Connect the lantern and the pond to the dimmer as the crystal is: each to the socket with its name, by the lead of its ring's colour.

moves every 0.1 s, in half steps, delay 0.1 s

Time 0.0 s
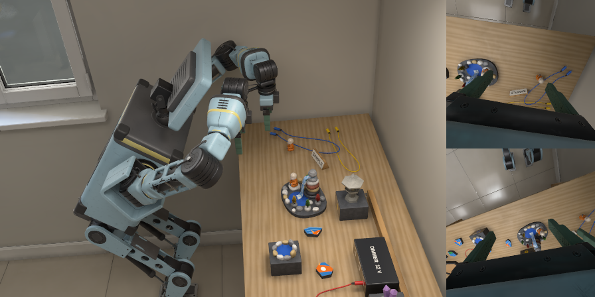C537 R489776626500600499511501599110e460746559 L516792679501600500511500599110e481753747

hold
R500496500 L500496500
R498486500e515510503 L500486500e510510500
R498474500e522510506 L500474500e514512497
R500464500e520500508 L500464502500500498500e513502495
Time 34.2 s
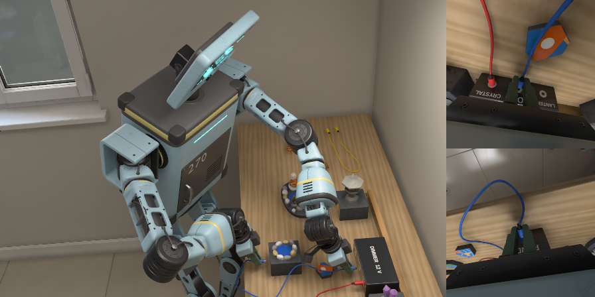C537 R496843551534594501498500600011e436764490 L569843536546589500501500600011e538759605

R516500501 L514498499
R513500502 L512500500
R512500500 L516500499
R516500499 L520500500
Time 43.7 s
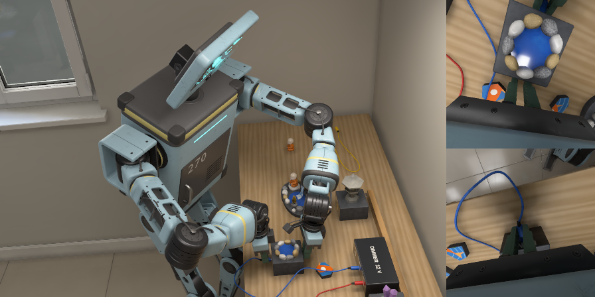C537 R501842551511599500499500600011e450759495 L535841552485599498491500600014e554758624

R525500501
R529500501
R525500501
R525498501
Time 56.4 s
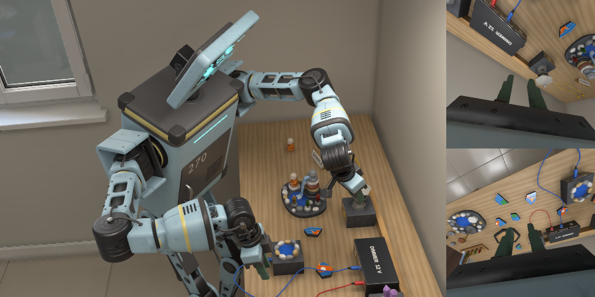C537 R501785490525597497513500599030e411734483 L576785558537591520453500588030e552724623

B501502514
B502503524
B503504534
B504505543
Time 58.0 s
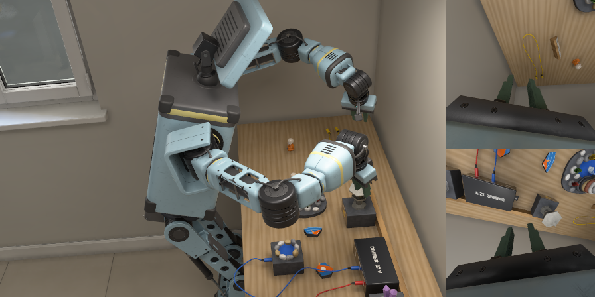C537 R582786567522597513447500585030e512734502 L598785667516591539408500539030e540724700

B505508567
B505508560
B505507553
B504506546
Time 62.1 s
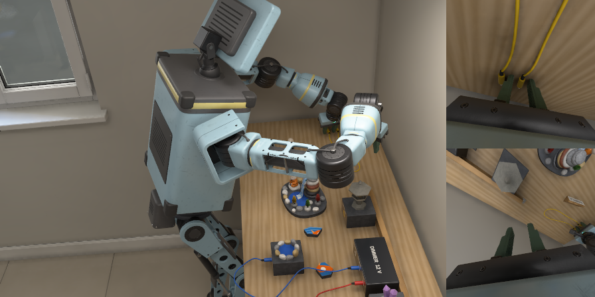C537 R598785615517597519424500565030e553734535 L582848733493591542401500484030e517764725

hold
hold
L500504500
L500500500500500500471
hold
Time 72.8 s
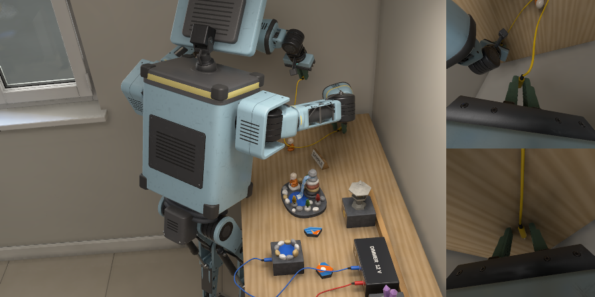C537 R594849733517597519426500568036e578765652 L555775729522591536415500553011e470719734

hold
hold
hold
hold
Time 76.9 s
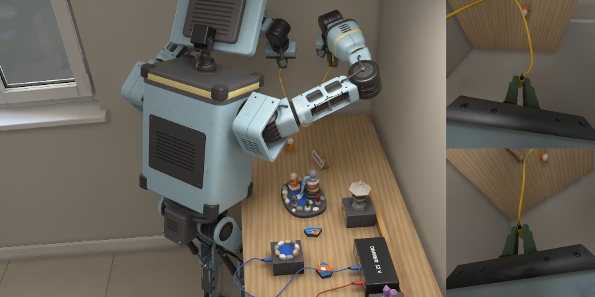C537 R581755711511595529407500536011e590720622 L534755719510588546402500521011e462703732

hold
hold
hold
hold
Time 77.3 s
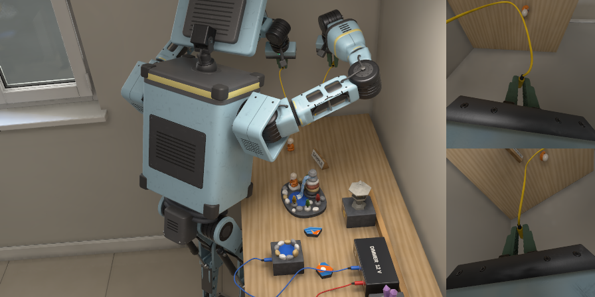C537 R581756712511595529407500536011e590720622 L534755719510588546402500521011e462703732

B500500498
B500500493
B499500486
B499500477
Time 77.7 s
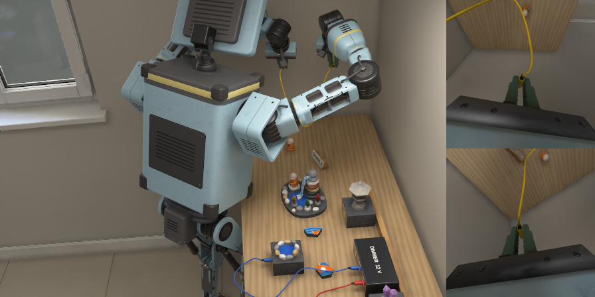C537 R582756711512595529407500537011e590720621 L535755718510588546402500521011e463703732

B498500469
B498499461
B498499454
B498499448
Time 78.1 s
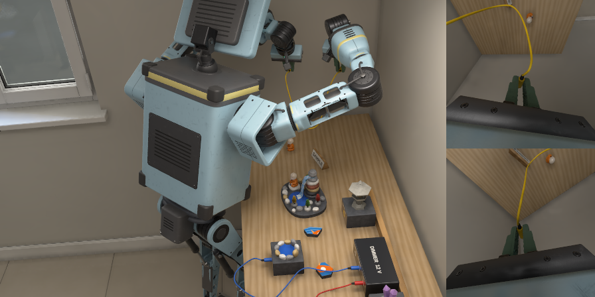C537 R587756699514595528411500545011e588720608 L541755710514588545405500530011e471703731

B497500442
B497500435
B497499430
B496499426
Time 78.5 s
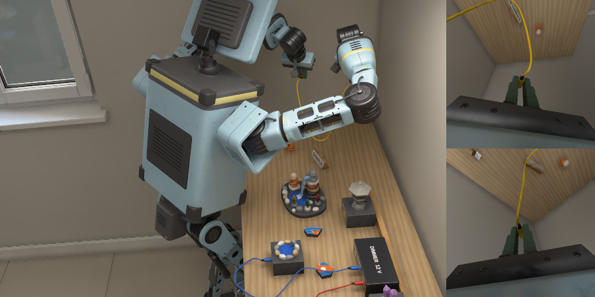C537 R596756674519595525420500559011e580720585 L552755694521588542411500546011e486703726

B496499422
B496499419
B496499418
B496500417
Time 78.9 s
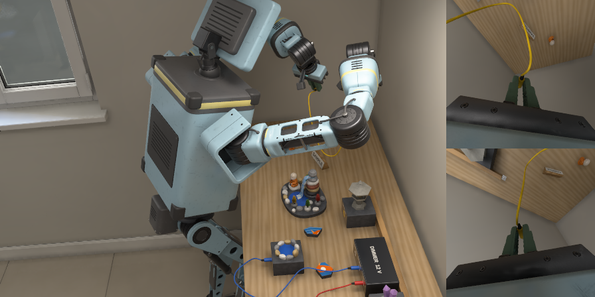C537 R600756639524595520435500576011e564720556 L562755668530588536424500565011e505703715

B496500416
B496499416
B496499418
B496499420
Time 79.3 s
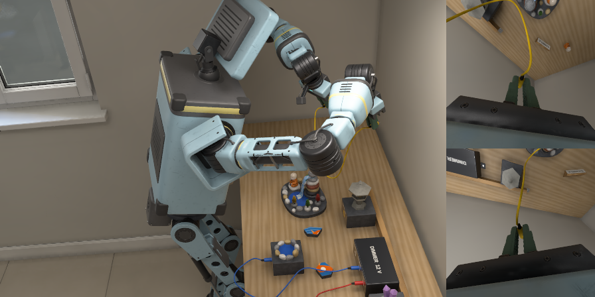C537 R595756602528595513456500590011e540720530 L565755640538588527443500582011e522703699

B496499423
B497499426
B497500431
B497500436
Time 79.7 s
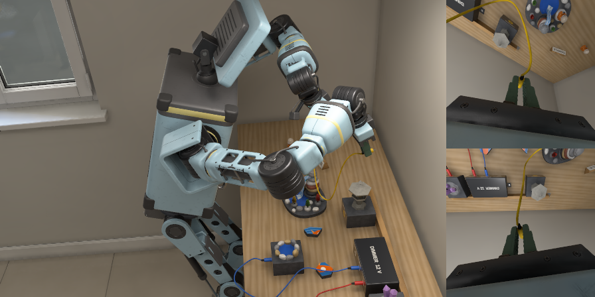C537 R582756569530595507478500598011e512720512 L562755612544588518463500593011e534703680

B497499442
B497499448
B498500455
B498500462
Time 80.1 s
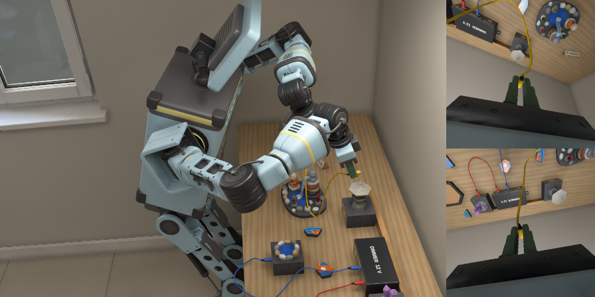C537 R567756547531595501496500600011e489720503 L556755593546588510480500598011e539703665

B499500470
B499500477
B499500486
B500499494
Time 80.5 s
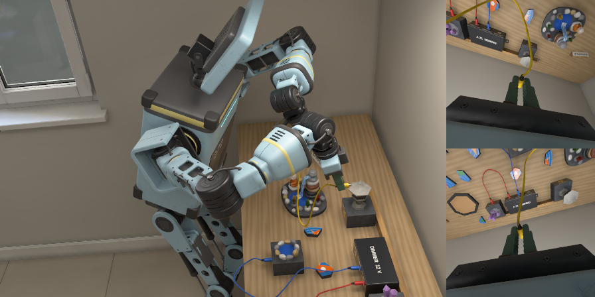C537 R558756536531595498506500600011e475720500 L551755583547588505490500599011e542703656

hold
hold
hold
hold
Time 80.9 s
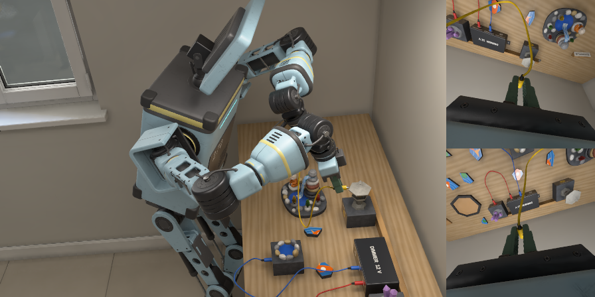C537 R557756535531595498507500600011e474720500 L550755582547588505491500600011e542703655

hold
hold
hold
hold
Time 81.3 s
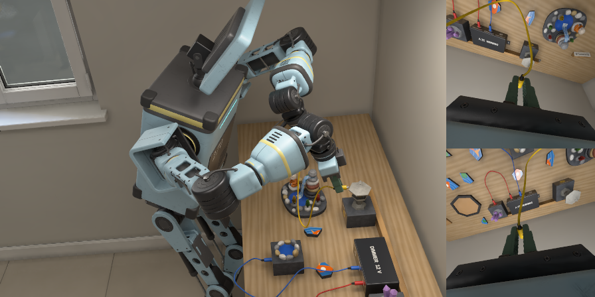C537 R557756535531595498507500600011e474720500 L550755582547588505491500600011e542703655

hold
R499514506 L501514506
R497532517 L503532514500502502500
R497556527500498502500 L507556525
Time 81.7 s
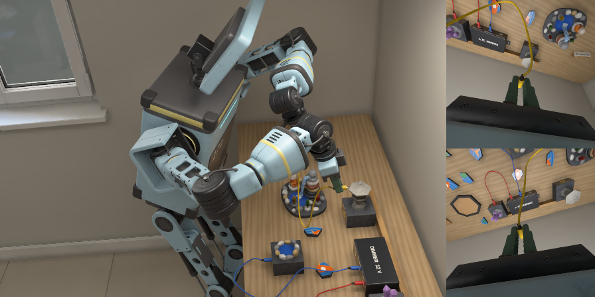C537 R557756535531595498507500600011e474720500 L550756582547588505491500600011e542703655

R497572537501496504500 L508574531499504504500
R496588542501496504500 L507590533499504504500
R494594542501496504500e517530503 L507596533499504504500e529540523
R494598534e517530503 L505600527499504504500e523540516
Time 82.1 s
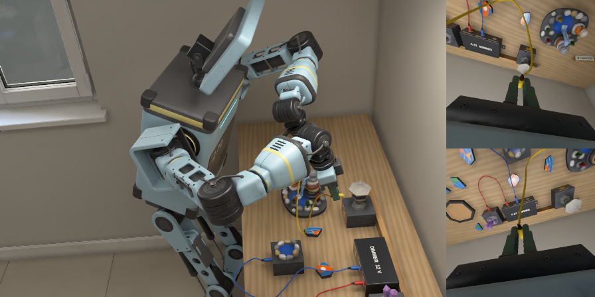C537 R556771542529596498505500600011e477726499 L552771588545589503493500600011e548710660

R497600525500498502500e517536503 L504600520499504504500
R497606515501496504500e515546501 L502604512501504506500
R499600504501496504500e510544500 L503600504501504504500
R502596491e506542499 L505596493501504504500
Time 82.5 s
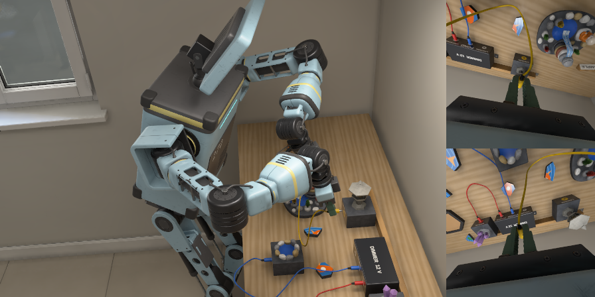C537 R555793548527596499502500600011e480734500 L553793593542591502497500600011e553720662

R505590483500498502500 L508592486
R509578474 L510582478498502500500
R510574467 L511578473498502500500
R513568463 L512570469
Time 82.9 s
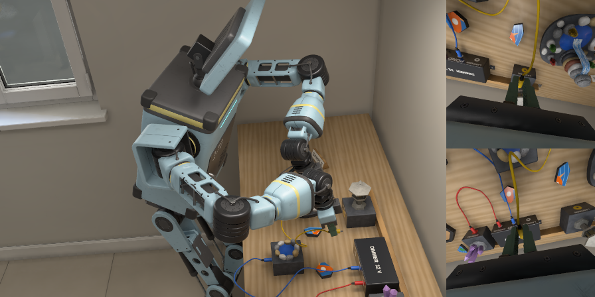C537 R556813545525597500500500600011e482743500 L554813590540592501499500600011e554732658

R513564461 L514566467500500502500e487546466
R515558460 L514562465e485542466
R513554463 L514558467e484542469
R511544471 L509546474
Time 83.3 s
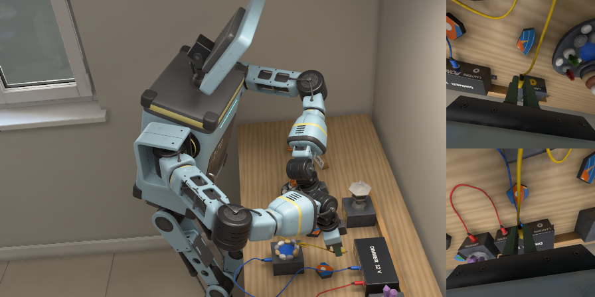C537 R559826537525597500500500600011e481750500 L557828583540592501499499600011e552743650

R508528480 L508528480
R504516489 L504518489
R501508494 L501510496
hold
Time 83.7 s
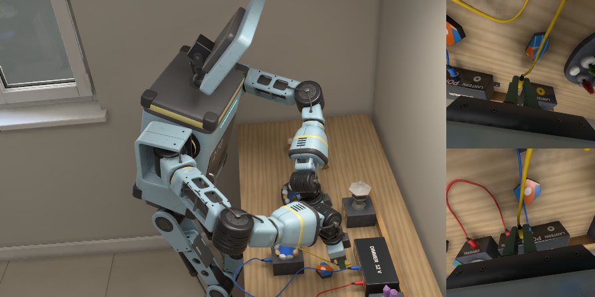C537 R560834532525597500500500600011e481754501 L559835579540592501499499600011e550749646

hold
hold
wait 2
R503504514e511496506 L505500513
R508510529 L512502528
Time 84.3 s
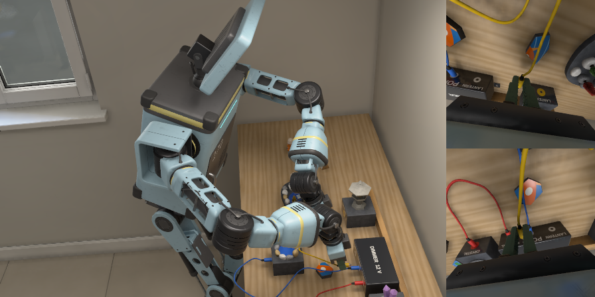C537 R560834532525597500500500600011e481754501 L559835579540592501499500600011e549749646

R512518549500498500500 L519506545500502500500
R513522559 L523508555e523488546
R513526559500498500500 L521514557500502500500e521492545
R512528553 L516518552500502500500e516498542
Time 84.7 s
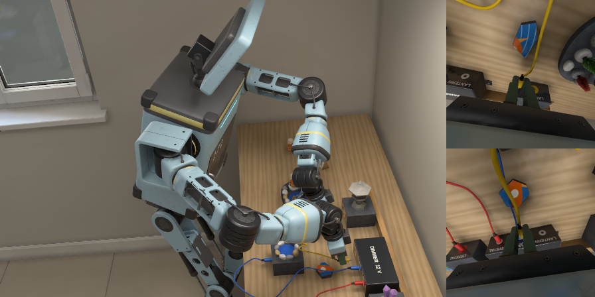C537 R563837541525597500500500600011e487755505 L562837587540592500500500600011e553748654

R512528542 L514524540e512506532
R515524534 L514524530
R516518519 L516516519
R518504507 L518504507
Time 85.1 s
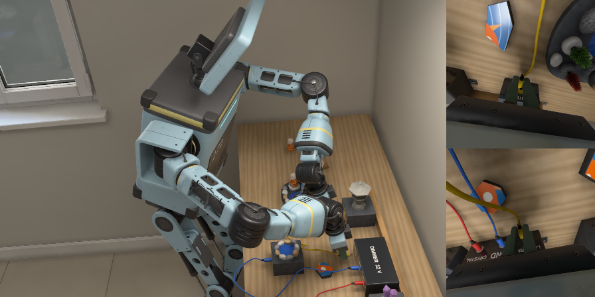C537 R565843551525597500499500600011e493759511 L566841597540592500501500600011e556749661

R516500501 L516500501
R514500499 L514500499
R516500499 L512500500
R520500498 L514502499
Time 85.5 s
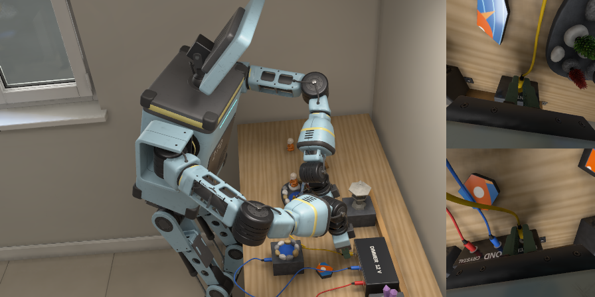C537 R568844552524597500499500600011e495760513 L569842598540592500501500600011e557749662

R524500499 L518502499
R528500499 L522502498
R530500498
R530502498 L522502500
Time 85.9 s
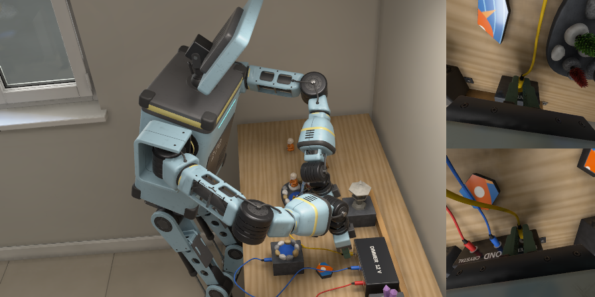C537 R568844552522597500499500600011e496760514 L569842597539592500502499600011e557750662

hold
R514502499
hold
hold
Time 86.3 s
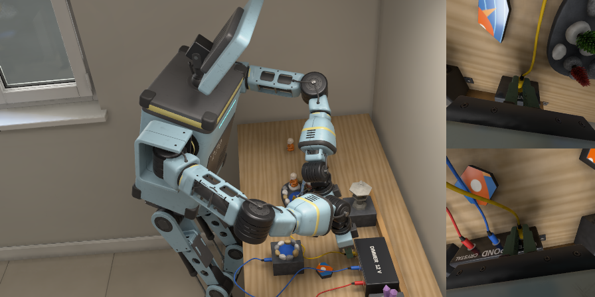C537 R570844552524597500499500600011e497761515 L569842597538593500502500600011e557750662

hold
L513502502
L503502504499496494500
L496502503499496496500
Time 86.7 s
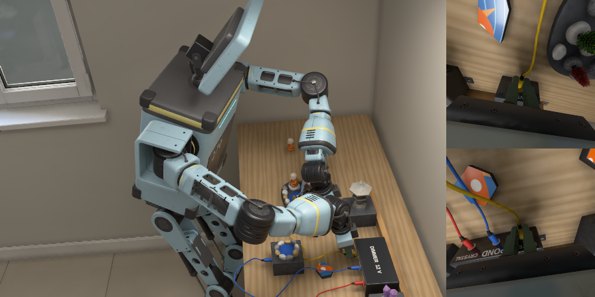C537 R570844552524597500499500600011e496761515 L569842597539592500502500600011e557750663

L490504502
L494504501
L504502499
L512502500e500494498
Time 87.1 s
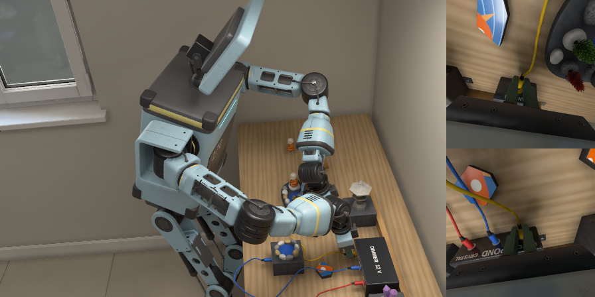C537 R570844552523597500499500600011e496760515 L568842598540592500500500600011e557750662

L514502499
R518502499 L516500499
R520502500 L516502501
R522502500 L518502500
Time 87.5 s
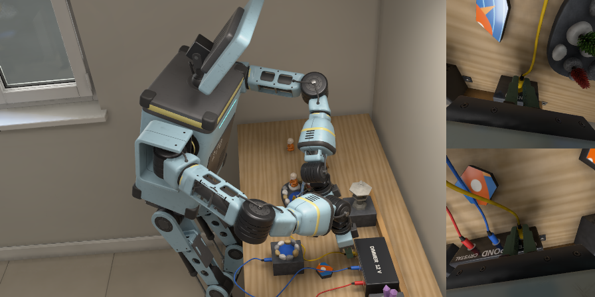C537 R570844552523597500499500600011e496760515 L570842598540592500500500600011e557749662

R524502499 L522500500
hold
L518498499
hold
